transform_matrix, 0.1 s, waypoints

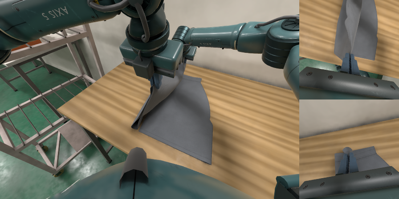R 705 -245 943, 54 -35 -77, -53 -85 1, 5. L 363 -46 1071, 27 -16 -95, -53 -85 0, 2. Base. Head -5 46. Camera 110 -7 1274, 69 -6 -72, -9 -100 0
right matrix: 0.655 -0.529 0.540 0.705 -0.398 -0.848 -0.349 -0.245 0.643 0.014 -0.766 0.943; gripper: 0.005
left matrix: 0.805 -0.527 0.271 0.363 -0.501 -0.850 -0.164 -0.046 0.317 -0.004 -0.949 1.071; gripper: 0.002
base: 0.000 0.000 0.000
head: -0.087 0.804

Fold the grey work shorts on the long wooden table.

right matrix: 0.654 -0.529 0.540 0.698 -0.397 -0.848 -0.350 -0.264 0.644 0.014 -0.765 0.939; gripper: 0.007
left matrix: 0.806 -0.527 0.272 0.340 -0.502 -0.850 -0.161 -0.083 0.316 -0.007 -0.949 1.062; gripper: 0.000
head: -0.097 0.817
